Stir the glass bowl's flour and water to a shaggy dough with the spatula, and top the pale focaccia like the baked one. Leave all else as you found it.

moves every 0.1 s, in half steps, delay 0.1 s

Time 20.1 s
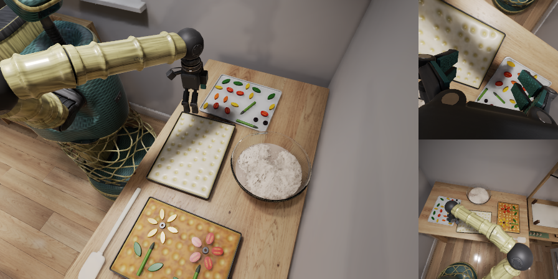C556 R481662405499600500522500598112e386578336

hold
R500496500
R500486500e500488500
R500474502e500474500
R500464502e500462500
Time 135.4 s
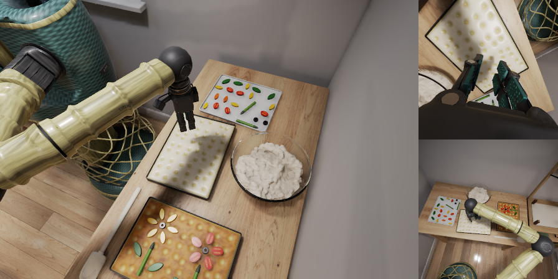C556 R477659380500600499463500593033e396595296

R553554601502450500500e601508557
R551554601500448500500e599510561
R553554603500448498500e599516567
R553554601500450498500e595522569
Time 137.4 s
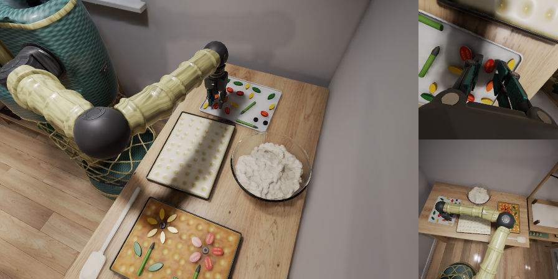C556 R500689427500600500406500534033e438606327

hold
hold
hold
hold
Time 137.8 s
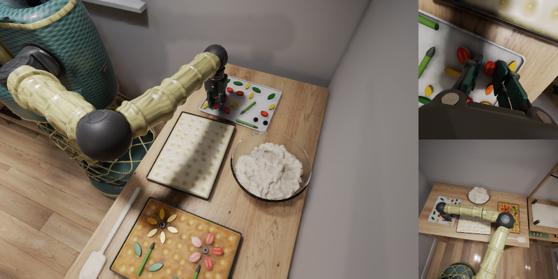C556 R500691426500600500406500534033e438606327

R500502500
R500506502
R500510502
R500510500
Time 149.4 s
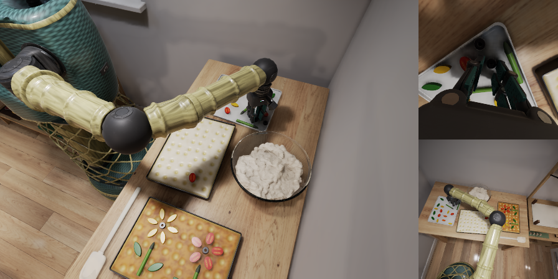C556 R540693410499600503405500469027e447614336

R500500500500500500491
hold
hold
hold
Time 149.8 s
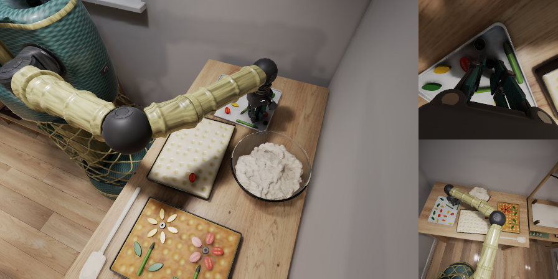C556 R540693410499600503405500469020e447614336

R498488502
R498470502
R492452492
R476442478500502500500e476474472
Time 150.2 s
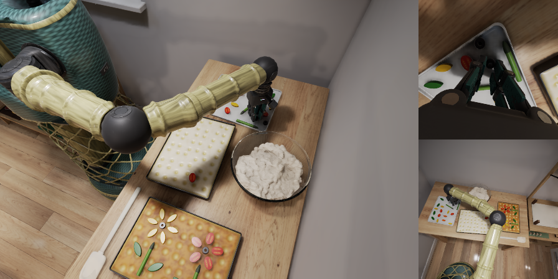C556 R540690410499600503405500469019e446613336

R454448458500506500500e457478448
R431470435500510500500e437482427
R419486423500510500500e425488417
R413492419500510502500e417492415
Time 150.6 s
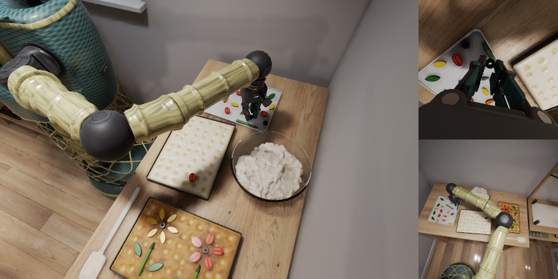C556 R528680399500600503403501475020e433607320

R413494419500510502500e413494419
R413498419500510502500e411500423
R413500419500510502500e409508427
R413502419500510502500e403506431
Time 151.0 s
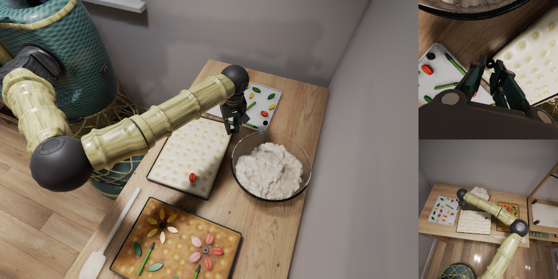C556 R509679381500600503402501482019e413607303

R413504419500510502500e401508437
R413506421500512502500e399516441
R417508425500510502500e401520447
R423512429500508502500e408522455
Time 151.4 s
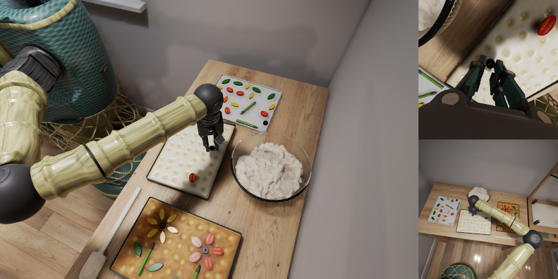C556 R491680364501600503401501490019e391610290

R439512443500508502500e426522467
R458510460500506502500e446512479
R476506478e468504488
R490500492e490504496
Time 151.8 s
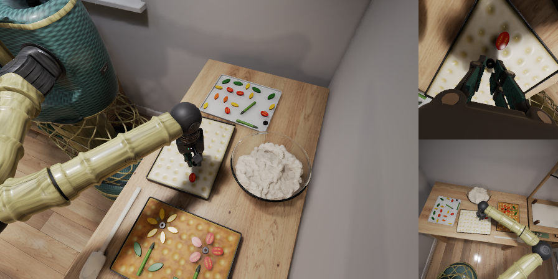C556 R479682352500600504400501495019e378613284

hold
hold
hold
hold
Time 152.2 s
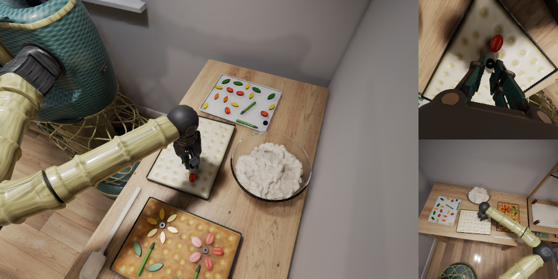C556 R478682352500600503400500495019e378613284

hold
hold
R502498504
hold
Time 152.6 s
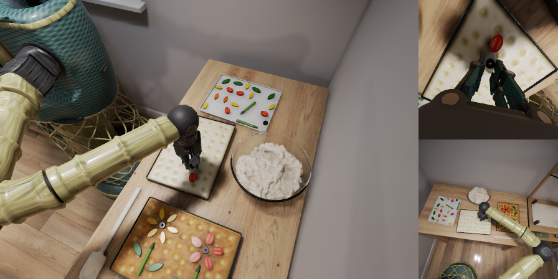C556 R478682352500600503400500495019e378613284

R500500502
hold
hold
hold
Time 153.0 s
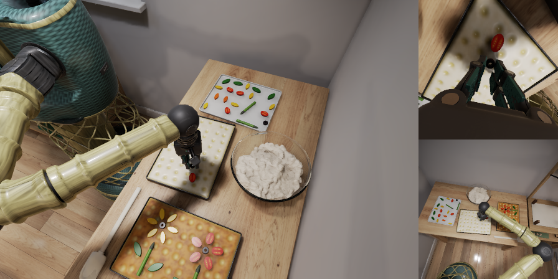C556 R478682352500600503400500495019e378613284

hold
R500510502
R500522502
R500526500
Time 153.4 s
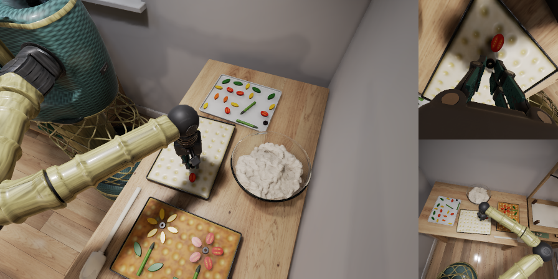C556 R478683352500600503400500495019e378613284

R500524500
hold
R500504502
hold
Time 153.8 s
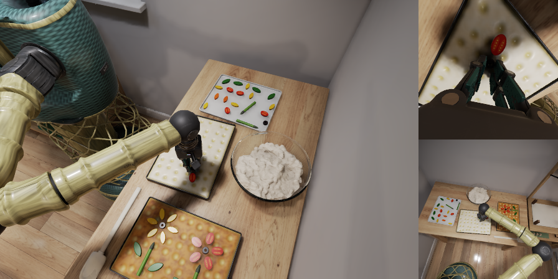C556 R478687352500600503400500495019e379615284

hold
hold
hold
hold
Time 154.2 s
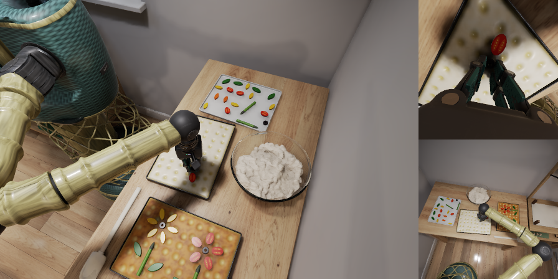C556 R478688352500600503400500495019e379615284

R500500500500500500506
hold
hold
hold
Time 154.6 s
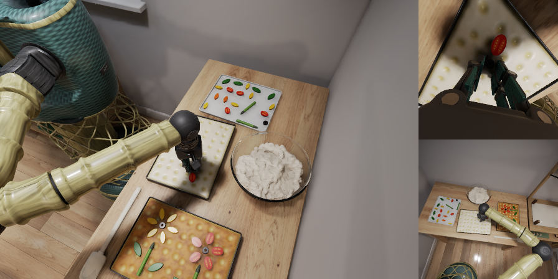C556 R478688352500600503400500495025e379615284

R500496502
R500480502
R500464508
R512460536498492500500e526484512
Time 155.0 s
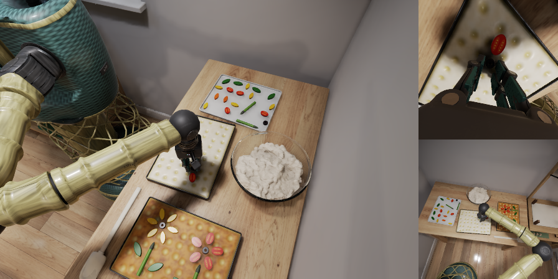C556 R478686352500600503400500495025e379614284

R527466570498482500500e560480525
R541478598498476500500e584476537
R545490610498474500500e597474547
R545494616500472500500e601478555
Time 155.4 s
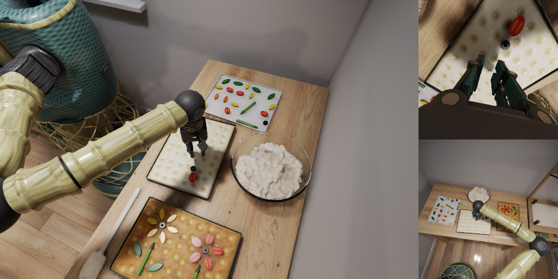C556 R485679368500600502402500481025e396608292

R543496616500470500500e597482559
R543498616500470500500e597486565
R545498616500472498500e593490567
R545498616500472498500e591490573
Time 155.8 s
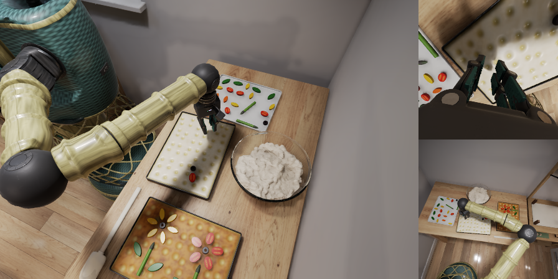C556 R494678394499600501409499459025e417605307

R545500614500472498500e587490579
R545502616500472498500e583498581
R545500616500472498500e581500587
R545502616500470498500e577502591
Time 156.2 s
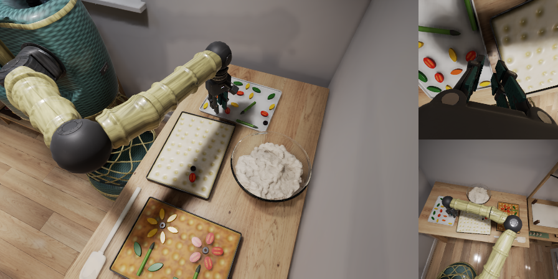C556 R503678416499600501418500443025e432603320

R545504614500470498500e569504589
R541506606500474498500e563508589
R537506594500476498500e553510581
R529506572500482498500e537508562
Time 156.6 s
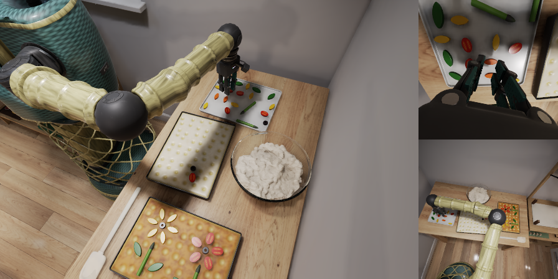C556 R514679443499600500434499425025e450605346

R521504548500488498500e522504542
R510500524
hold
hold
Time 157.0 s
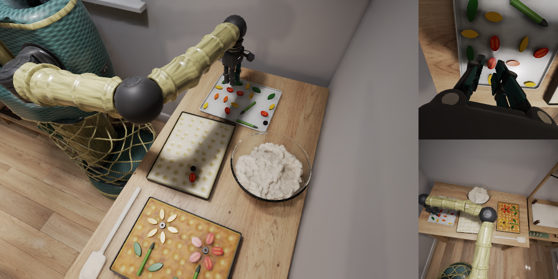C556 R517680452500600499440499420025e454605352

R500500498502500500500
hold
hold
hold
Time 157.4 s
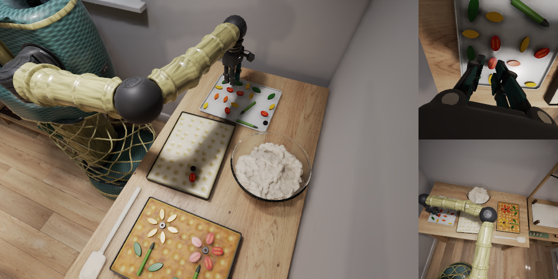C556 R518680452500600500440500420025e454605351

hold
R496518498500486500508
R492536496500472500500
R492544496500472500500e504528494
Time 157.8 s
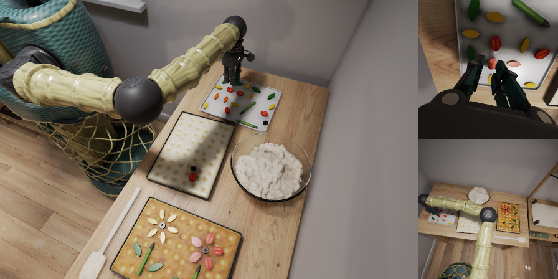C556 R517683452500600500446500416033e454607351

R496540498500480500500e504526496
R498538500500490500500e504524498
R500530500e504514502
R500518502e502510500
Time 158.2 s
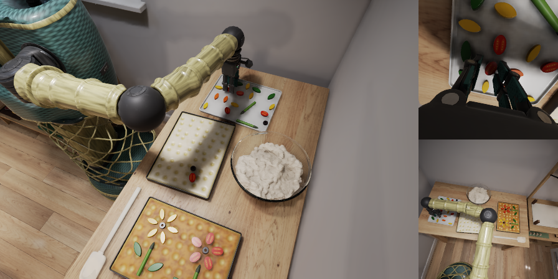C556 R516691451500600500457500410033e455612350

R500510502
hold
hold
hold
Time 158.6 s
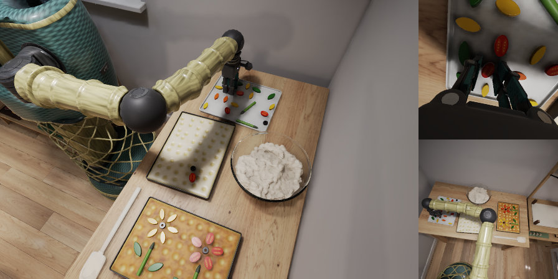C556 R516693451500600500457500410033e455613350

hold
hold
R500498500500500500486
hold
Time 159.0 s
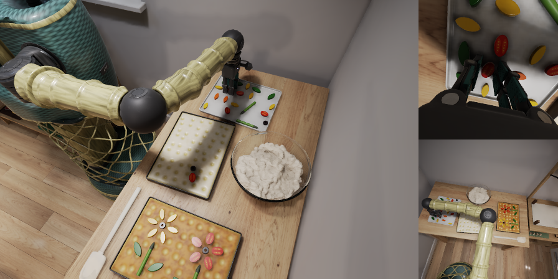C556 R516693451500600500457500410033e455613350

hold
hold
hold
R500482500
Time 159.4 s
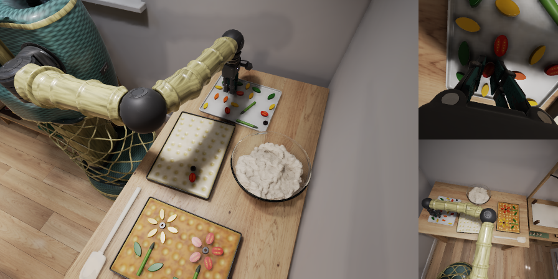C556 R516693451500600500457500410021e455613350

R498460498
R490444480500504498500e482472476
R478442456500508500500e470470456
R465458422500512500500e453474431
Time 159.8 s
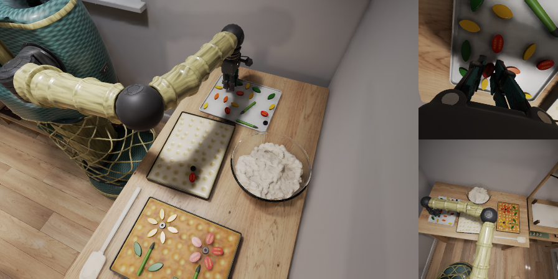C556 R515686450500600500456500410021e453609348

R455478398500516500500e439488409
R449490387500518502500e431492405
R449494387500518502500e425498405
R449496387498518502500e421502409
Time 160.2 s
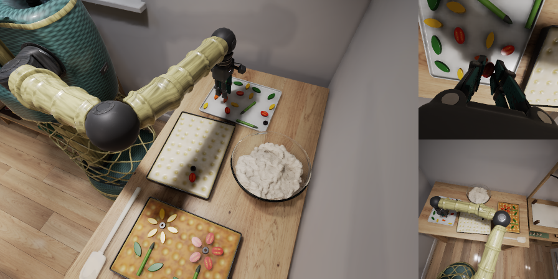C556 R505679426501600501445501417021e436605324

R449498387498518502500e417502413
R449500387500518502500e411502417
R449500387500518500500e407508421
R449502387500518500500e403514425
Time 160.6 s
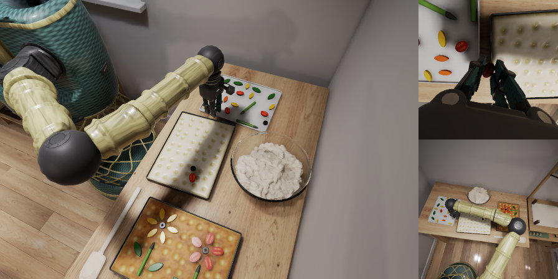C556 R494679401501600501434501425021e416606305

R449502387498518502500e401518429
R449506387498518502500e401520437
R451508389500518502500e399520443
R453510393500516502500e403524451
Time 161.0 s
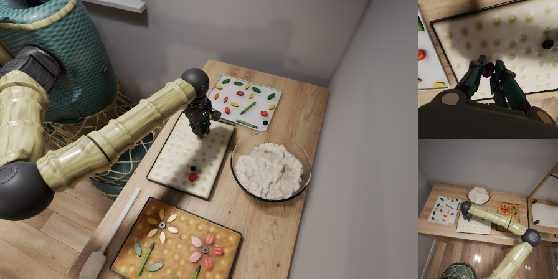C556 R484679379501600500425501433021e400609294

R457512404498514502500
R467510428498512500500
R477506452498508500500
R490504476
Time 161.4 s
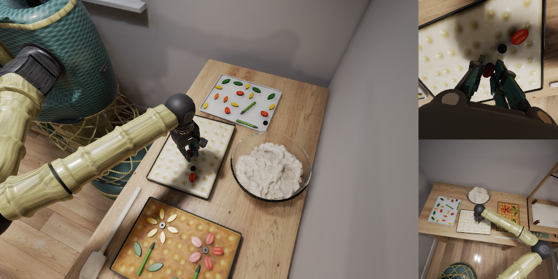C556 R474682357501600501418501443021e378614284

R498500494
hold
hold
hold
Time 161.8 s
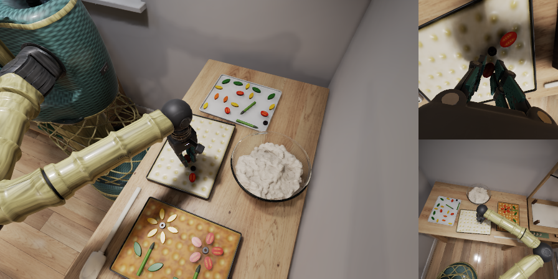C556 R473682355500600500418500443021e377614284

hold
R500500502
R500502502
R500512502
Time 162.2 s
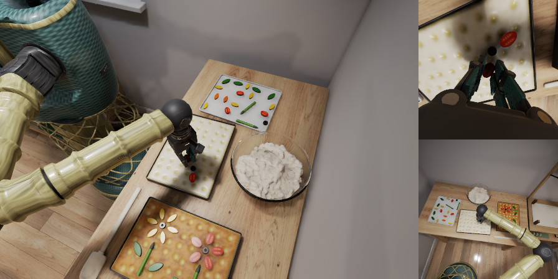C556 R473682355500600500418500443021e377614284

R498522502
R498526502
R500524502
R500514502
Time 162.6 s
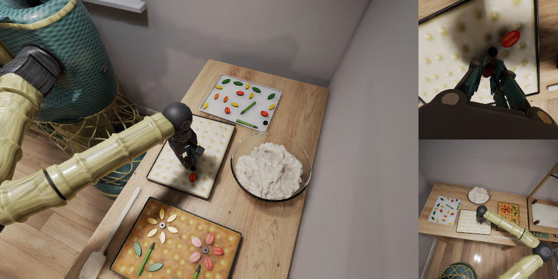C556 R473686356500600500418500443021e378615284

Re502510500
hold
hold
hold
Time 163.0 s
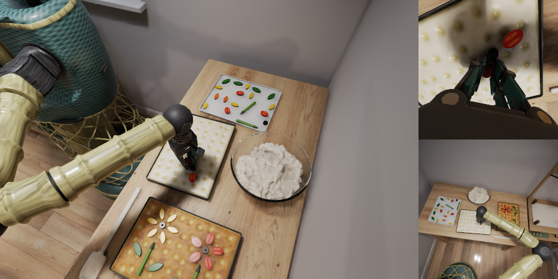C556 R473688356500600500418500443021e378616284

hold
R500500502500502500506
hold
hold
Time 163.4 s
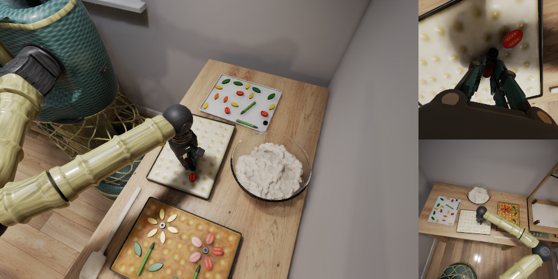C556 R473688356500600500417500444027e378616284

hold
R500490500
R500470502
R516458514500496500500
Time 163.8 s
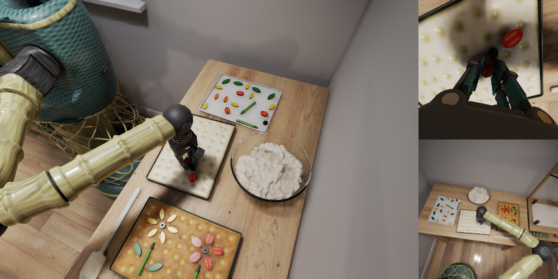C556 R473686356500600500417500444027e378615284

R544462540502490500500
R573474561502486502500e588478537
R589486575502482502500e607480549
R593494579502480502500e613484559
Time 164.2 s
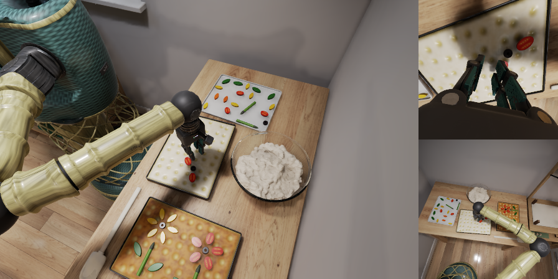C556 R482679363500600501421500439027e389611288

R595494581502480502500e613492565
R597496581502480502500e607494569
R597500581502480502500e601494573
R597500581502480500500e597500577
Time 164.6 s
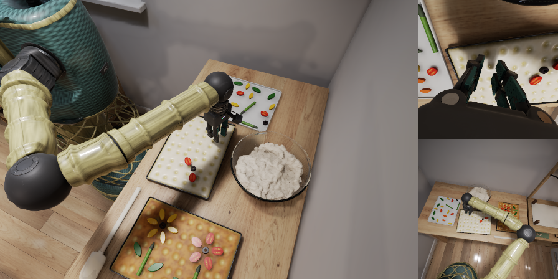C556 R506679383496600502433499426027e419608307

R597502581502480500500e593506581
R595504581502480500500e589506587
R595508581502482500500e587512593
R593512577502482500500e579518593
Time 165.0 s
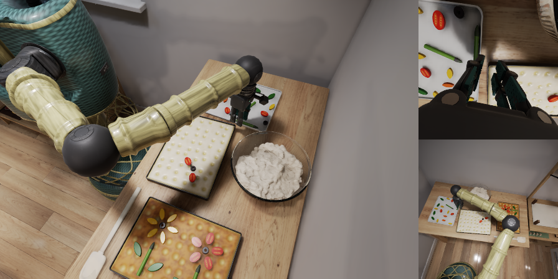C556 R524679399494600503443499418027e434609321

R587516571502482500500e573522593
R573516559502486500500e557518581
R552512543500490500500e539514562
R530508524500494498500
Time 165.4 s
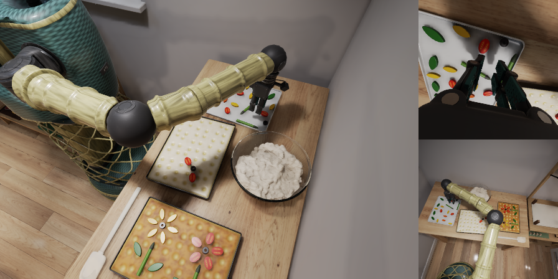C556 R544682416491600504455500411027e452614345

R512504508
hold
hold
hold
